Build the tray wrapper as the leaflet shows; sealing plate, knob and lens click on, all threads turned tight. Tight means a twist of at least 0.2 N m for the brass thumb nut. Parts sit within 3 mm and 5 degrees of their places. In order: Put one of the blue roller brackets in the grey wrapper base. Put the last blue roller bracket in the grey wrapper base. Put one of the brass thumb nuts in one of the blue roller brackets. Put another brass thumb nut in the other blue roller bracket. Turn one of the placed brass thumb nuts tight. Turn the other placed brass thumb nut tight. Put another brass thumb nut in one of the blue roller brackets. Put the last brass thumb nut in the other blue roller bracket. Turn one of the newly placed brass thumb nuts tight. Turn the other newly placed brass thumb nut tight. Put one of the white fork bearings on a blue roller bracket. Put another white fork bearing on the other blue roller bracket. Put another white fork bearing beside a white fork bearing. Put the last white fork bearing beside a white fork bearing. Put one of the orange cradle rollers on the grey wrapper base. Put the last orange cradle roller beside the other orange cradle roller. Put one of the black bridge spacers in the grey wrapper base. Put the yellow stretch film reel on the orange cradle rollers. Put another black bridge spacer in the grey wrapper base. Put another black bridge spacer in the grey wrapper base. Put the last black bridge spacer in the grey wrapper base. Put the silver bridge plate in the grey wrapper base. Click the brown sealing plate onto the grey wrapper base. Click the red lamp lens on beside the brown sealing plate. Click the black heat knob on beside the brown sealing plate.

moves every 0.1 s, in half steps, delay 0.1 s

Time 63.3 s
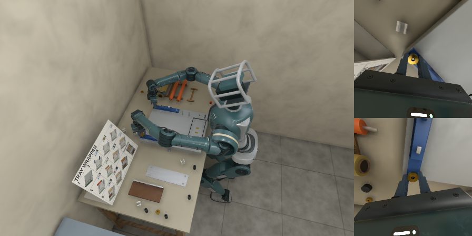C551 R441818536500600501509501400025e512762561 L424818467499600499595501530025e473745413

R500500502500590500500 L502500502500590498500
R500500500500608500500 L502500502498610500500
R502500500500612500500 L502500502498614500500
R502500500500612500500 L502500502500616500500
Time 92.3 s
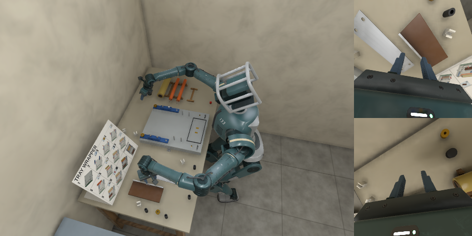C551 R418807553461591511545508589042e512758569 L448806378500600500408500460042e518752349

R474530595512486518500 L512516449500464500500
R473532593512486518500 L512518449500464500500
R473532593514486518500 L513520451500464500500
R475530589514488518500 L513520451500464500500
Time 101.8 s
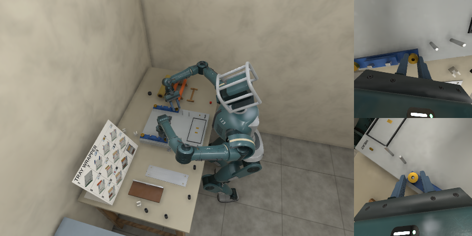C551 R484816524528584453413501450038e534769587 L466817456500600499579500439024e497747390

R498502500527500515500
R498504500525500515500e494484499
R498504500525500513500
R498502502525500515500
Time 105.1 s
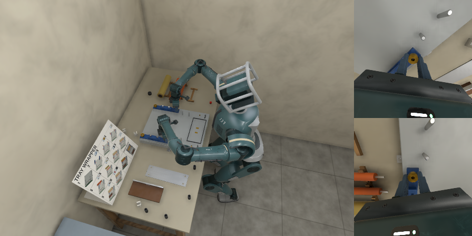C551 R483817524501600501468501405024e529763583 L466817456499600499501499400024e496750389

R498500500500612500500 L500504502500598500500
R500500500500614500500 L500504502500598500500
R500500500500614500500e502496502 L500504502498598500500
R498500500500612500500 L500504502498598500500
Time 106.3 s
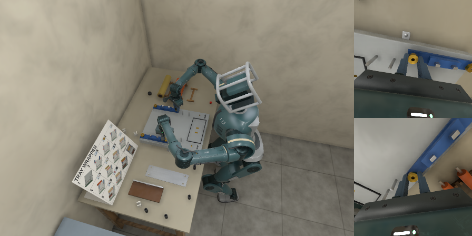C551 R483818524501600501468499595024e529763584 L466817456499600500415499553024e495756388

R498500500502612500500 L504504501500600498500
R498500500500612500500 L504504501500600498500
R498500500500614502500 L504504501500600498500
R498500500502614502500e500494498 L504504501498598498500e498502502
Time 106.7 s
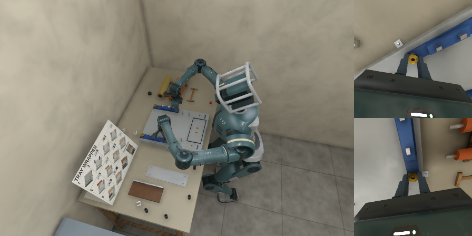C551 R483818524501600501539499592024e529762584 L466817456499600500463500593024e495758387

R498500500502612500500 L504504499498598498500
R498500500500612500500 L504504499498600498500
R498500500500612500500 L504504499498598498500
R498500502502614500500 L504504499498598498500
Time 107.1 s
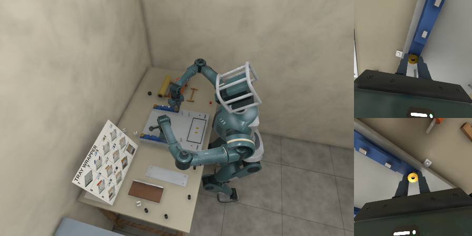C551 R483818524501600501597499524024e529762583 L466817456500600500541500591024e495759387

R498500500502612500500e498492498 L504504499498600498500
R498500500502606500500 L504504499498594498500
R498500500500566500500 L504504499498558498500
R498500500500524500500 L504504499498522498500
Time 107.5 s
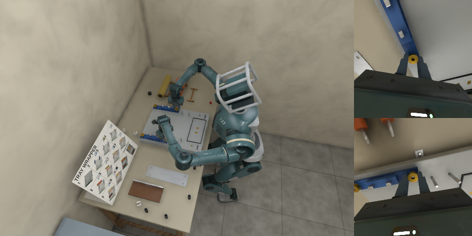C551 R483818524501600501594499465024e529761583 L466817456500600500581500559024e495760387

hold
hold
L500500500500500500500
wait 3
R498500500500454500510 L502502500498456498510
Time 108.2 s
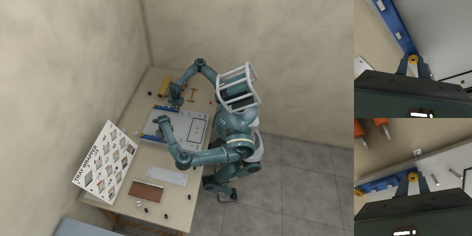C551 R483818524501600501593499464024e529761583 L466817456500600500582500558024e495760387

R498500500500408500508 L502504500498410498508
R500502502500388500500 L502504500500390500500
R502502500500386500500 L502502500500388500500
R502500500500388500500e502496502 L500500500500388500500
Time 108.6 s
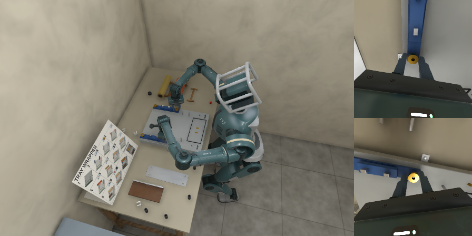C551 R483818525501600502593499537032e529762583 L466818456501600499522500598032e495760387

R500500500500388498500 L500500500500390500500
R500500500500386498500 L500500500502388500500
R500500500498386500500 L500500500502388500500e502488498
R500500500498388500500 L500500500500388500500
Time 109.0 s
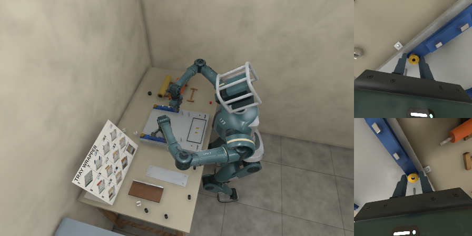C551 R483818525501600501526499597032e529762583 L466818456501600500436500576032e495758387

R500500500500388500500 L500498502500388500500
R500500500500386500500e497496496 L500500502502388500500
R500500500500386498500 L500500500502388500500
R500500500500388498500 L500500498500388498500
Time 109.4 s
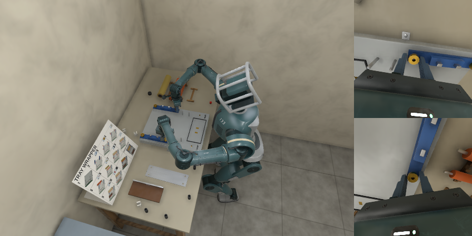C551 R483818525502600502446500584032e529762583 L466818456500600501400500504032e496757387

R500500500498388500500 L498500500500388498500
R500500500498388500500 L498500500500390500500e501486504
R500500500500386500500 L500500500500390500500
R500500500500386500500 L500500500500388500500
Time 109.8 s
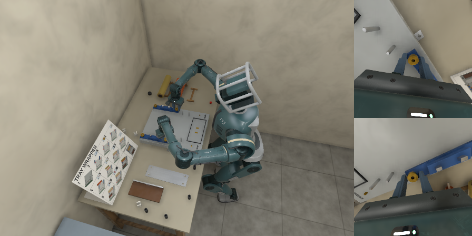C551 R483818525501600502401501517032e529763583 L466818456500600501428500430032e496754387

R500500500500388498500e500496500 L500500500500388500500
R500500502500388498500 L500500500500388500500
R500500500500388500500 L500500500500388500500e502486502
R500500500500388500500 L500500500502388500500
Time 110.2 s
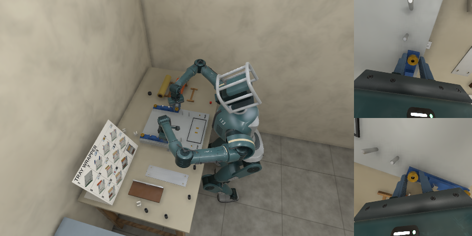C551 R483818525501600502421502439032e529763583 L466818456499600500503500400032e496752388

R500500500500386498500 L500500500500388500500
R500500500500386498500 L500500500500388500500
R500500500498388498500 L500498500500390500500e503482506
R500500500498388500500 L500500500502390500500
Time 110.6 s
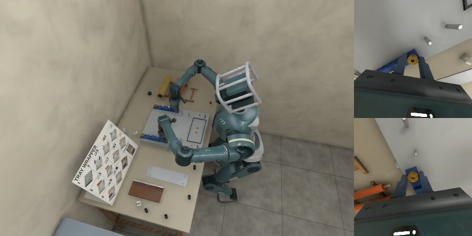C551 R483818525502600501492502400032e528764583 L466818456499600499575500434032e496749389

R500500500500388500500e500498500 L500500500502388500500
R500502500500388500500 L500500500500388498500
R500500500500394500488 L500500500500396498488
R500500502500434500500 L500500500500436500500
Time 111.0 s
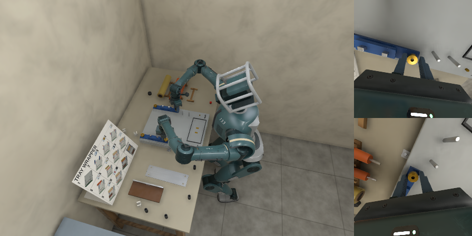C551 R483818525501600502559501419032e529764583 L466818456500600499600500498032e497746390

R500500500500486500500 L500500500500488500500
R498500500500546500500 L500500500500546500500
R498500500500590500500e497494496 L500500500500588500500
R498500500502610500494 L500500500500608500500
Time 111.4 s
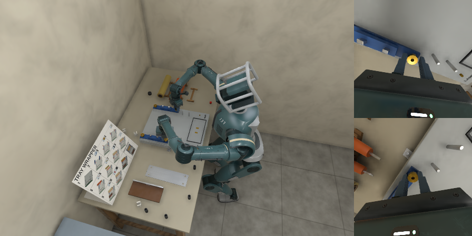C551 R483818524501600502529501404025e529764583 L466818456499600500594501465026e497747389

R498500502502614500500 L500502500500612500500
R498500502500614502500 L504502501500612500500
R498500502502614502500e502494500 L504502501498612500500e499508496
R498500502502614502500 L504502499498614500494
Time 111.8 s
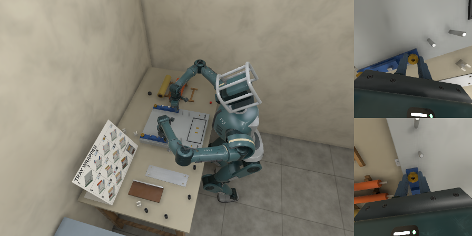C551 R483818524502600501459502409025e528763583 L466818456499600500547501412026e496750388

R498500502502614502500 L504502499500614500500
R498500502502614502500 L504502499500612498500
R498500502502616502500 L504502499498612498500
R498500502502616502500e500496500 L504502499498614500500
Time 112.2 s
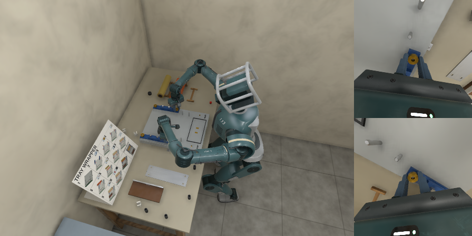C551 R483818524502600501405502469025e529764583 L466818456499600501467501406026e496753387

R498500502502616500500 L504502499498614500500
R498500502502614500500 L504502499498612500500
R498500502502614502500 L504502499498612500500
R498500502502614502500e502496502 L504502499498612500500
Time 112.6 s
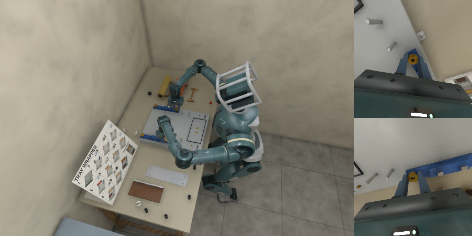C551 R483818524502600501413501549025e529763583 L466818456499600501408500461026e496755387

R498500500500616502500 L504502499498614500500
R498500500500614502500 L504502499498614500500
R498500500502614502500e500494500 L504502499498612500500
R498500502502614502500 L504502499498612500500e500502500
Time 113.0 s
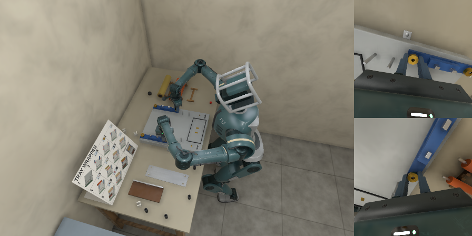C551 R483818524501600501487499599025e529763583 L466818456500600501414500550026e495758387

R498500502502614502500 L504502499500614498500
R500500502502616502500 L504502499500614498500
R500500500502616500500 L504502499498614500500
R500500500500614500500 L504502497498612500500
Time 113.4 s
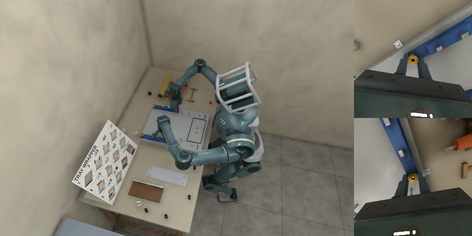C551 R483818525501600501565498576025e529763583 L466818456500600500480500598026e495759387

R500500500500612500500e502494502 L504502497498612500500
R500500500502612500500 L504502499498612498500
R500500500502612500500 L504502499498614498500
R500500500502612502500 L504502499498614500500
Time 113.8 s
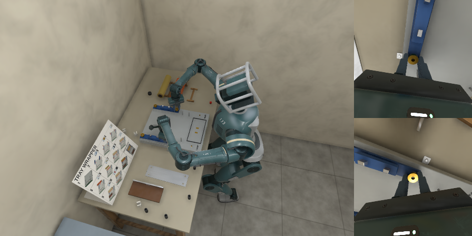C551 R483818525501600501599499514025e529762583 L466818456500600500549500587026e495760387

R498500500500606502500 L504502499498606500500e500500500
R498500500500566500500 L504502499498566500500
R498500500500524500500 L504502499498524500500
hold
